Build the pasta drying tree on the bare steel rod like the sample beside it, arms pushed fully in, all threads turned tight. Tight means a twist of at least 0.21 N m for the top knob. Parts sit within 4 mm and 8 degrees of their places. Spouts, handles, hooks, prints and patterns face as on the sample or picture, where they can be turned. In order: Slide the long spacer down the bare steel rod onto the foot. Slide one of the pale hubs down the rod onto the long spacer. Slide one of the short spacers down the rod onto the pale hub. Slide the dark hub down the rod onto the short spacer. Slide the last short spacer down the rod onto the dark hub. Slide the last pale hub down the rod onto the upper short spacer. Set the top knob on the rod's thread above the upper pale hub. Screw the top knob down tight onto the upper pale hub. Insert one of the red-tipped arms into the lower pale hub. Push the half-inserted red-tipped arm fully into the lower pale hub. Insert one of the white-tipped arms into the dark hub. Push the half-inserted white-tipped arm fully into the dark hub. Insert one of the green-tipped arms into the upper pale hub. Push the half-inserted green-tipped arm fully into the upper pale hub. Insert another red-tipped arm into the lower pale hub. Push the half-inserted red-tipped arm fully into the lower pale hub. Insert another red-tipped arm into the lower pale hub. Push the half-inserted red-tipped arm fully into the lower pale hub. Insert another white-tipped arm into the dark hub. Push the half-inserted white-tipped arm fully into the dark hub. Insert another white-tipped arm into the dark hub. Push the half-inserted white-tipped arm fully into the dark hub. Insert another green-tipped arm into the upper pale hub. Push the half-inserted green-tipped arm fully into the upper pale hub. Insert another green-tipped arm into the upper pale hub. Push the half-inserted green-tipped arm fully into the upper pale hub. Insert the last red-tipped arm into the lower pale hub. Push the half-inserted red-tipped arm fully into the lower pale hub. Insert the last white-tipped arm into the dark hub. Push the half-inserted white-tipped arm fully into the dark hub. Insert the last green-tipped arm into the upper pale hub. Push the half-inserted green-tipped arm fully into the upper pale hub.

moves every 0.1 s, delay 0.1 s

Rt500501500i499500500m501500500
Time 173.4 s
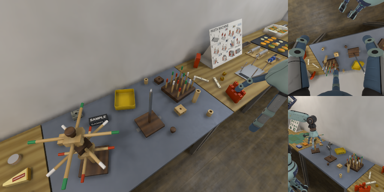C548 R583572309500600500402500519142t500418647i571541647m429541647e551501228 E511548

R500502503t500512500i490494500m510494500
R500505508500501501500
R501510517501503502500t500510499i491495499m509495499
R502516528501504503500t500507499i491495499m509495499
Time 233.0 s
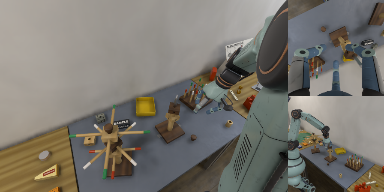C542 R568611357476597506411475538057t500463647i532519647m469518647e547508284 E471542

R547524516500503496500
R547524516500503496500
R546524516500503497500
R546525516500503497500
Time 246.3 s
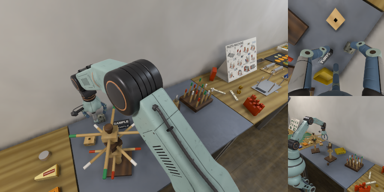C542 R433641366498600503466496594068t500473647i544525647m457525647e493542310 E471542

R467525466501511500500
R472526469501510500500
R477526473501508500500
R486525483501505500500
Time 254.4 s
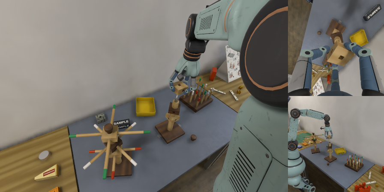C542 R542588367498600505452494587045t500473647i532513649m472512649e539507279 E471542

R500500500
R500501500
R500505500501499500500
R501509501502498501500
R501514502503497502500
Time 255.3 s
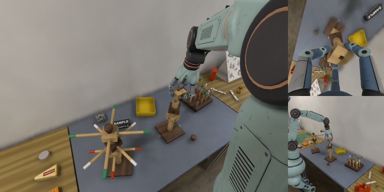C542 R542597368494599510448489585045t500473647i532513649m472512649e539507279 E471542

R500517500
R500517500
R500516500
R500512500
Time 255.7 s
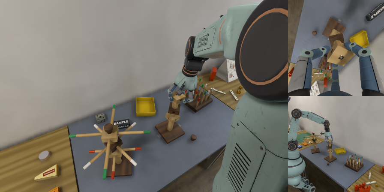C542 R542605367494599510448489585045t500473647i532513649m472512649e540507281 E471542

R500507500
hold
R500502500
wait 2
R500501500t500489500i507505500m494504500
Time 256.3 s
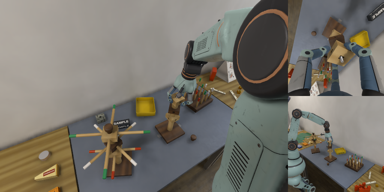C542 R542607368494599510448488585045t500473647i532513649m472512649e540508283 E471542

Ri518510500m483510501
Ri519511500m482511501
Ri516510498m483510499
Ri502504498m493506498
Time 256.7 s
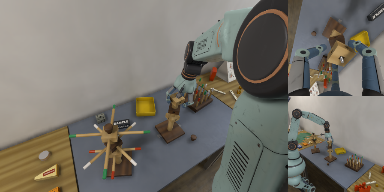C542 R542608367494599510448489585072t500463647i546521650m460520650e540508283 E471542

Ri495501499m500503498
Ri493500499m503501498
hold
hold
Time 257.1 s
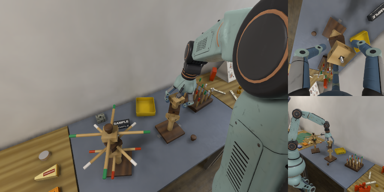C542 R542608367494599510448489585078t500462647i546525648m455525648e540508283 E471542

hold
R500495500i495498500m505497500
R500487500i490495500m510494500
R500477500i490495500m510494500
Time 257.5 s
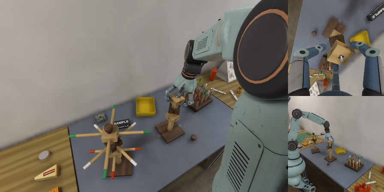C542 R542606367494599510448489585073t500462647i542524647m458524647e540508282 E471542

R500470500500499500500t500504499i495497499m505498499
R502471498t500514496i485491495m515492496
R505479495500498500500t500499500i498499500m502499500
R511491490499496500500i501501501
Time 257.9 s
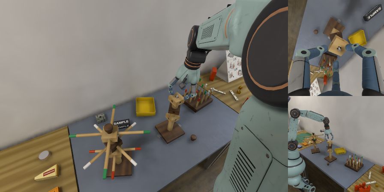C542 R543595367494599510447489584048t500471645i529516645m471517645e540506278 E471542

R519503485499493499500
R525517482498491498500
R528528481498490498500
R526538486498489498500
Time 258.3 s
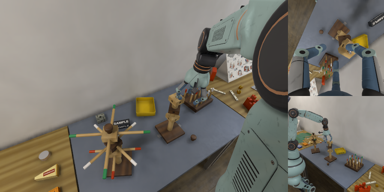C542 R551598360495600507438491578059t500463647i532519647m468519647e540506275 E471542

R523544490498489498500
R520547494498490498500
R518548497498490498500
R517549498498490497500
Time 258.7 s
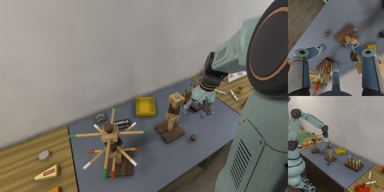C542 R561617356496600503426495567059t500462647i533519647m468519647e542507281 E471542

R516549499499491497500
R515550498499491498500
R515548499500492498500
R513545499500493498500
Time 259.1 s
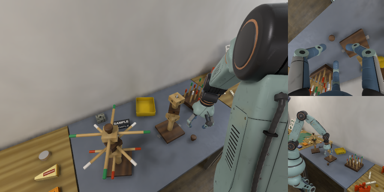C542 R568639355498600501417498556059t500462647i533519647m468519647e547513296 E471542

R510542499499494498500
R506533500500496499500
R503525500500498499500
R502516500
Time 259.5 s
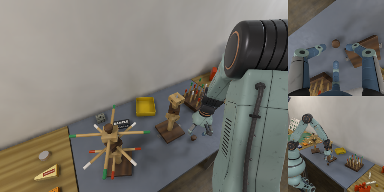C542 R572656355500600500413500549059t500462647i533519647m468519647e552521308 E471542

R500509500
R500504500
hold
hold
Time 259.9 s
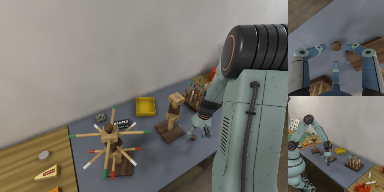C542 R572659355501600500413501549059t500462647i533519647m468519647e553523312 E471542

hold
R499506500t500505500i496497500m504498500
R499514500
R500520500t500505500i495497500m504498500
R500521500t500505500i495498500m504498500
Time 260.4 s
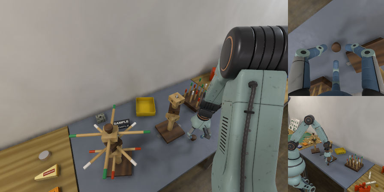C542 R572662355501600500413501549052t500466647i530517647m470517647e553525314 E471542

R500517500t500505500i495498500m504498500
R500511500t500505500i495497500m504497500
R500505500t500505500i496497500m504497500
Rt500505500i496497500m504498500
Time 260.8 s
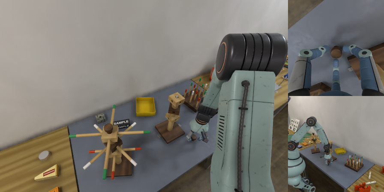C542 R572669355501600500413501549041t500472647i524514647m474515647e554529319 E471542

Rt500505500i495497500m504498500
R500500500t500505500i495497500m504498500
Rt500505500i495497500m504498500
Rt500500499i500500499m504498500
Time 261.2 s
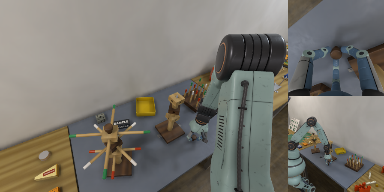C542 R572670355501600500413501549030t500478647i520511647m479512647e554529319 E471542

Rt500503499i496497498m503498499
Rt500508497i490494495m509495496
Rt500510496i487493494m510494494
Ri488493495m510494495
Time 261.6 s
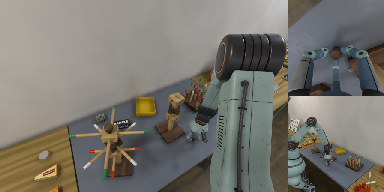C542 R572670355501600500413501549027t500479647i519511647m481511647e554529319 E471542

hold
Ri489493495
R500499500t500508497
R500495500
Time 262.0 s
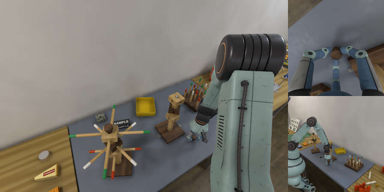C542 R572670355501600500413501549026t500480646i518511647m481511646e554529319 E471542

R500488500
R500478500500499500500
R499468501500498500500
R497459502500494501500
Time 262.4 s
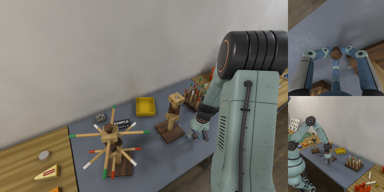C542 R572665355501600500413501549026t500480646i518511647m481511646e553526315 E471542

R496453504500490501500
R495451506500487500500t500510496i488492494m511494495
R493451507500485500500t500511495i486491493m513493494
R492451507499484500500t500512495i485490492m514492493
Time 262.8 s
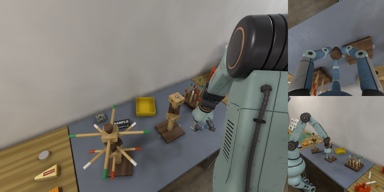C542 R570645356500600500407500537026t500480646i518511647m481511646e549517303 E471542

R492450508499484500500
R491452507500484500500
R490452507500483500500
R488453508500483500500
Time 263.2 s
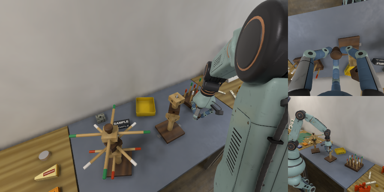C542 R567623360500600500401500513026t500480646i518511646m481511646e545511291 E471542

R486454508500482499500
R484457508499482499500
R480460509499483500500
R476466510500483501500
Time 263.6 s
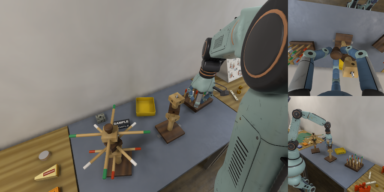C542 R561603363502600500401502487026t500480646i518511646m481511646e542508284 E471542

R472472510500483501500
R469479509500484500500t500510496i488491494m512493495
R470485509500486500500t500509496i489492494m511494495
R475491508499489501500t500508497i490493495m510495496
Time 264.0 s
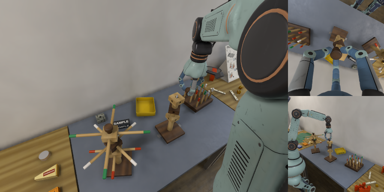C542 R549590367502600500407502462026t500480646i518510647m481511646e540508282 E471542

R481495506499492501500
R488497504500495501500
R493498502500497501500
R497499501
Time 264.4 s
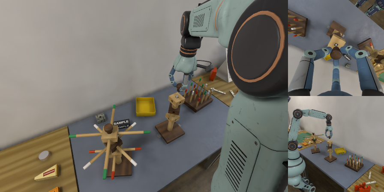C542 R540587370501600500413501450026t500480647i518510647m481511646e539508284 E471542

hold
R500500500
hold
R500501500
R500505500501500500500
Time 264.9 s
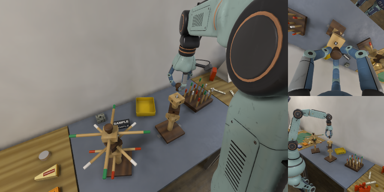C542 R539587370500600500414500449026t500480647i518510647m481511646e539508285 E471542

R501510499
R501514499501500499500
R501516500
R501514501
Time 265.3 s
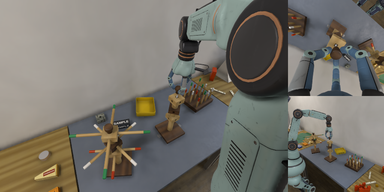C542 R540592370501600501414501449026t500480647i518510647m481511646e539508285 E471542

R500511500
R500509500
R500507500
hold
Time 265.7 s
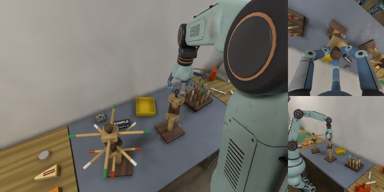C542 R540597370501600501414502449026t500480647i518510647m481511646e539509286 E471542

Rt500509496i489493494m510493495
Rt500510495i487492493m512492494
Rt500512495i486491493m513492494
R500501500t500512495i485491493m514491493
R500501500500503500500
R500502500500510500500
R500502500500528500500
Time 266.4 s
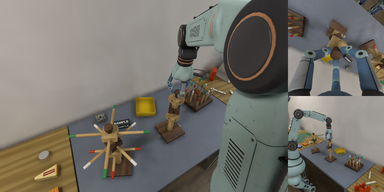C542 R540597370501600501413502451026t500480646i518510646m481511646e539509286 E471542

R500501500500545500500
R500501500500554501500
R500502500501556501500
R500502501501557500500
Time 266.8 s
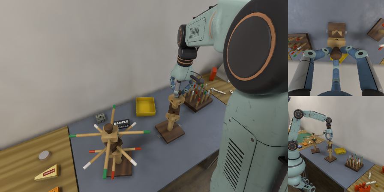C542 R540597370501600501400501506026t500480646i518510646m481511646e539509286 E471542

R500501501500556500500
R500501501500556501500
R501501501501556501500
R501501501501556500500
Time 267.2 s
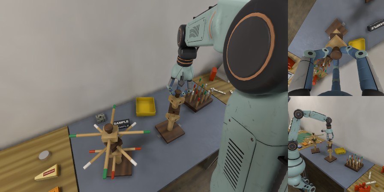C542 R540597370501600500437501578026t500480646i518510646m481511646e539509286 E471542

R501501501501556500500
R501501501501556500500
R501501500501557501500
R501501500501556501500
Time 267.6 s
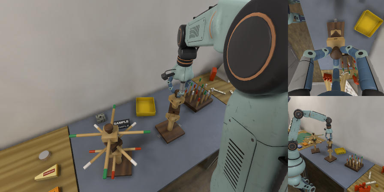C542 R540597370502600501515499599026t500480646i519510646m482511646e539509286 E471542

R501501500500556500500
R501501500500557500500
R501501500501557500500
R501501500501556500500
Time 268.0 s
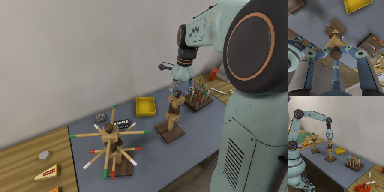C542 R540597370501600500583499556026t500480646i519510646m482511646e539509286 E471542

R501501500500556500500
R501501500500556501500
R501501500501556500500
R501501499501557500500
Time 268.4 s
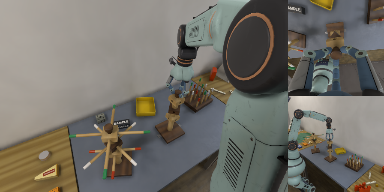C542 R540597370501600500597499477026t500480646i519510646m482511646e539509286 E471542

R501501499500556500500
R501501500500555500500
R501501500500552500500
R501501499500533500500
